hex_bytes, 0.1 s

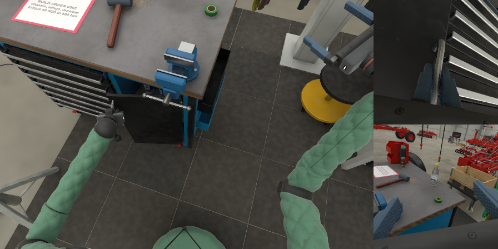R 345 428 452, -54 7 84, 77 -37 52, 110. L -345 1021 513, -10 69 72, -99 0 -13, 12. Camera 1771, 0 92 40, 100 0 0

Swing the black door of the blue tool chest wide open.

8008008008008008000008CF7F77277C68077CEFFF
